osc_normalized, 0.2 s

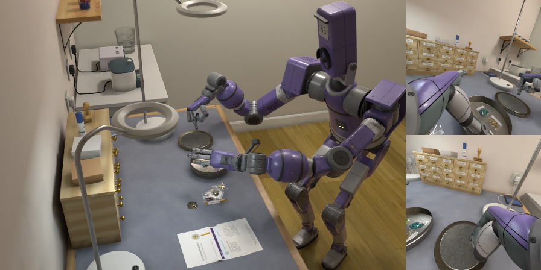R 503 -435 66, 23 36 -91, 85 -52 1, 0, tips 22 46 81, 17 51 126, 6 43 77, -10 40 66. L 633 -179 92, -37 -68 -63, -75 62 -23, 96, tips 21 19 120, 26 -144 97, 5 -153 102, -15 -132 109. Camera 1547 762 1049, -56 -62 -54, -74 67 0

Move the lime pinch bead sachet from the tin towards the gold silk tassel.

[0.022, 0.030, -0.001, -0.012, 0.007, 0.042, 1.00, -0.007, -0.017, -0.003, 0.004, -0.013, 0.001, 0.000, 0.000, 0.000, 0.000, 0.000, 0.000, -0.002, -0.003, -0.003, 0.042, -0.039, -0.014, -0.85, -0.038, -0.081, 0.022, -0.068, 0.344, 0.176, -0.006, 0.467, 0.121, 0.018, 0.453, 0.012]
